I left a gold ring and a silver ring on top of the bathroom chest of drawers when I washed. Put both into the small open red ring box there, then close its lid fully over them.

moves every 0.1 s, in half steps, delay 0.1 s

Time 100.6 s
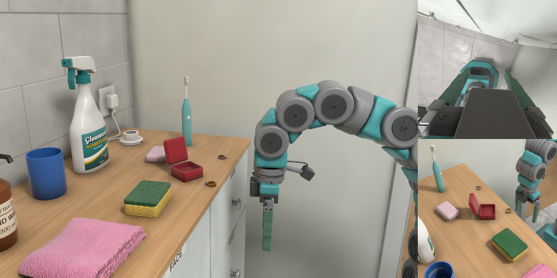C518 R527619442500600500514500599080e586550434

hold
R500496500
R502484501e500484500
R502468501e500466500
R500454503e500456500
R500446500e498454499
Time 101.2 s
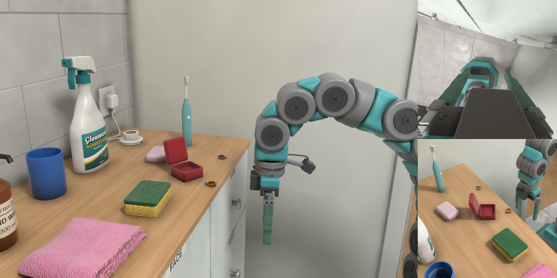C518 R527614442500600500514500599080e587547434

R500448500e498456499
R502458501e500458500
R502460501e500460500
R502460501e500460500
R500460500e500460500
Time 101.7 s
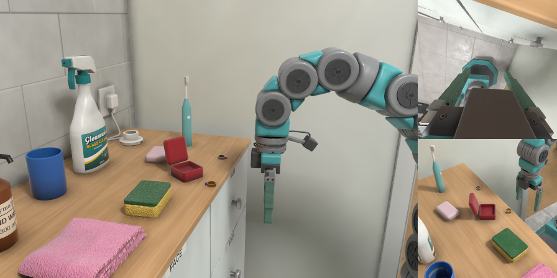C518 R527601442500600500514500599080e586535433

R500462500e500460500
R502470501e500462503
R502484501e500476503
hold
hold
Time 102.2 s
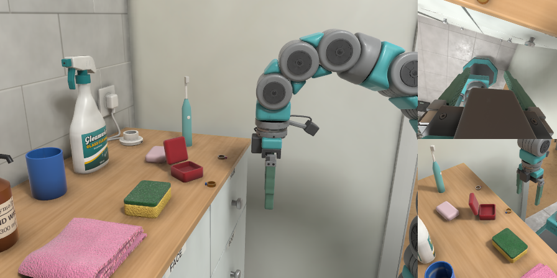C518 R527594442500600500514500599080e586525434

hold
hold
R496490502501502506460
R490480503501502511460
R483464502505504519460
R476454504506506528461
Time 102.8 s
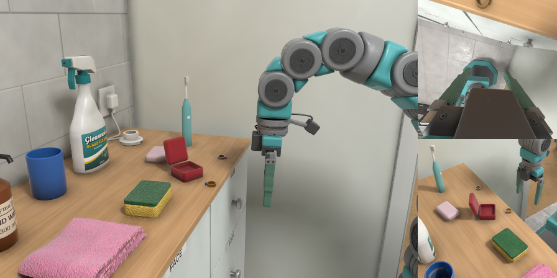C518 R526592442496600501515500599074e588525433

R474450505507508531500
R471452505506508532500
R464458505507506533500
R461464505508508532500
R448466505506510528500
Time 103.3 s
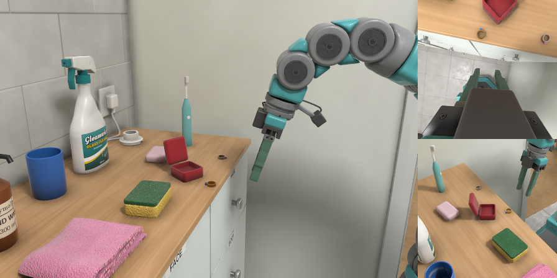C518 R518579443469595508521499598035e599523429

R437468507503510525500
R430478509502512524500
R429488510501512521500
R444496507502508514500
R464500505501504508500
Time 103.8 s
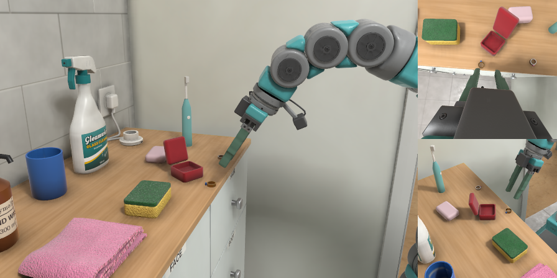C518 R501573445451586516532501595035e595523425

R485500503
R496500502500500503500
hold
hold
R502498501
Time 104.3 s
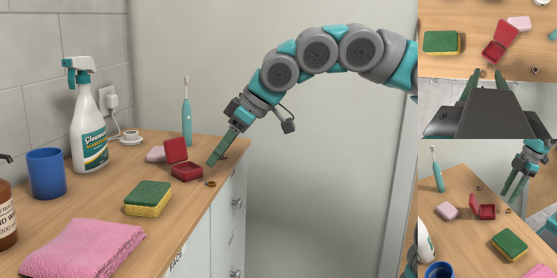C518 R496573445448583517533501594035e593523424

hold
R500498503
R500498503
hold
R502498501
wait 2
R500508500498502496500
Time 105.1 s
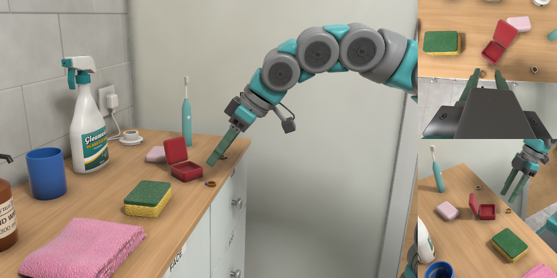C518 R497572445447583517533501594035e593523424

R498516496496504489500
R496528492493506479500
R496538489491508475500
R495540491492508478500
R498536493495506484500
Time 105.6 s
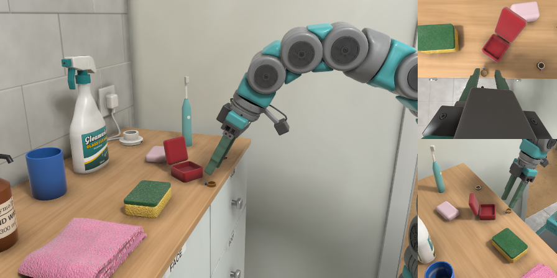C518 R496578444459590515537501593035e584523424

R500526497
R503518500500500497500
R503506500498500499500
R502500501
hold
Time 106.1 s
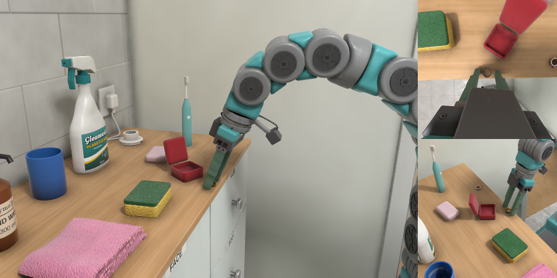C518 R495585442467593514540500592035e578525423

hold
R500498503500500500465
hold
hold
hold
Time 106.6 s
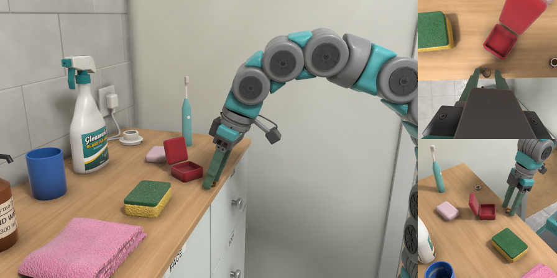C518 R495585443467593514540500592033e578525424

hold
hold
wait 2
R502498501500502500500
R500488503500506500500
R498474503500510500500
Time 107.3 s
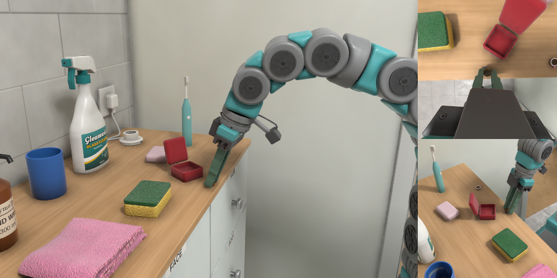C518 R495585443467593514541500591017e578525423

R495458506500518500500
R490450513502526501500
R480462522502532501500
R471482531500536503500
R462498536502536501500
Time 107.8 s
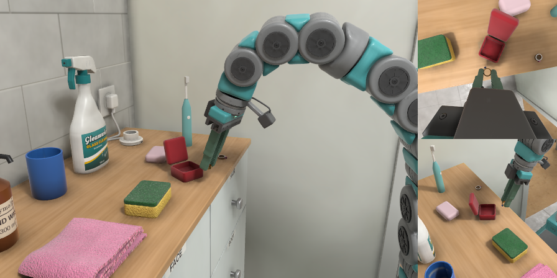C518 R493575445470593521558500582017e571523420

R461506538502534501500
R470506530500526503500
R481504521500518503500
R494498511502510501500
R499498504
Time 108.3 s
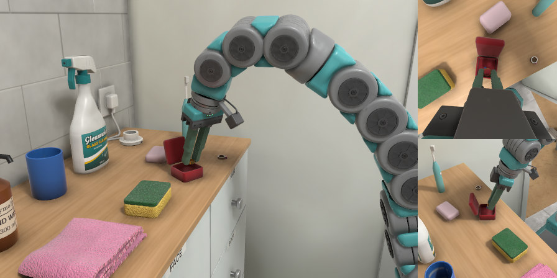C518 R484576453476593529578500563017e557527420

hold
hold
R504506498
R504514495
R501516496
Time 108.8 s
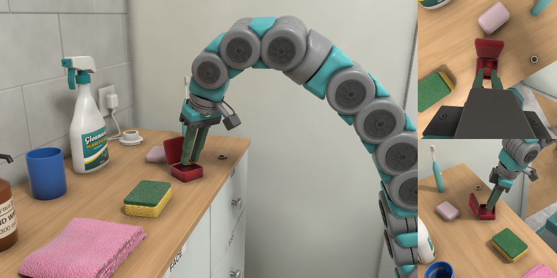C518 R483577453477593530578500562017e556527420

R500512497
R501510496
R502510494
R501510496
R501510498
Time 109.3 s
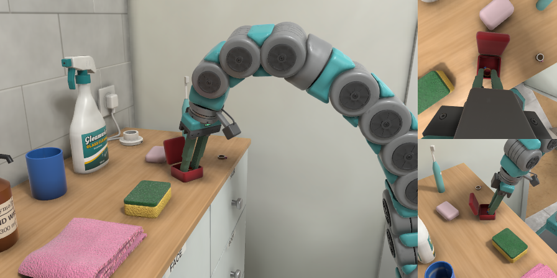C518 R483580452477593530578500562017e557528418

hold
hold
hold
R502498501500500500510
R502498501500500500505
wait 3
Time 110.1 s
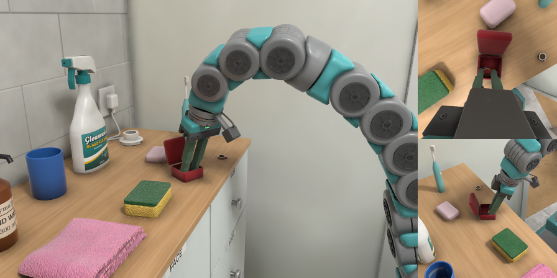C518 R483582451477593530578500562017e557528418

R503500502
hold
hold
R502500501499500502495
R502498501
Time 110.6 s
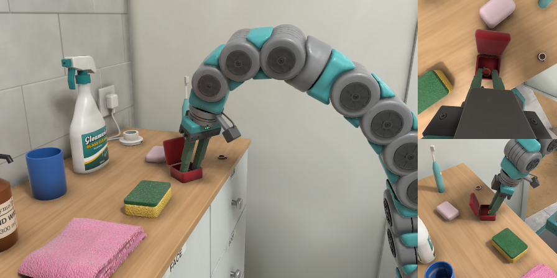C518 R483582451477593530578500562022e557528418

R502496501
R502486501
R503474502
R509462515498498499500
R520460530498496499500
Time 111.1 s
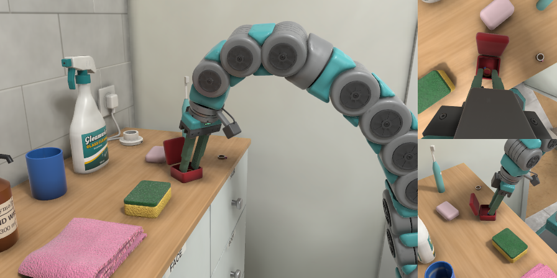C518 R483579451476593529578501562020e557527419

R534474554500492500500
R548494572500488500500
R554504584497486500500
R554506587497486500500
R550508579498488499500
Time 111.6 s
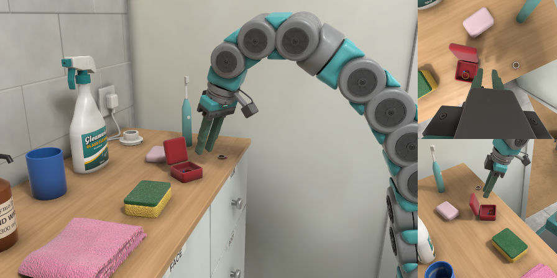C518 R493574467474593526573502569020e566525429

R546504568500490500500
R535500550500492500500
R521500532500496500500
R509500515
hold
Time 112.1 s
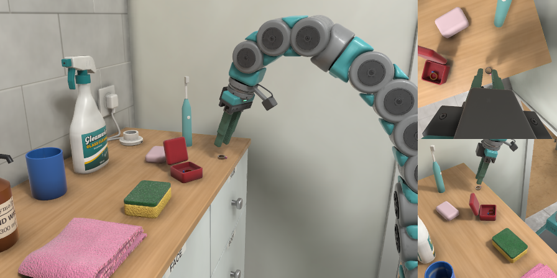C518 R503576483472593522566503575020e574525441

hold
hold
hold
R500508500500494500515
R499518502501486498500
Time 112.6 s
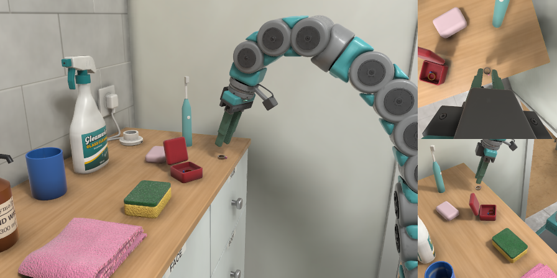C518 R503576483472593522566502575020e574525441

R498530503503482500500
R498538503503480500500
R502532501501486498500
R500518500
R500510500
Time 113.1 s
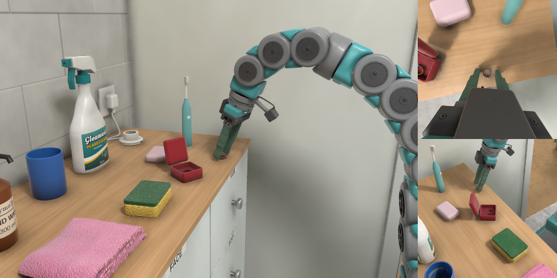C518 R502584484470593519555500584035e577527444

hold
hold
hold
R503498500500500500465
hold
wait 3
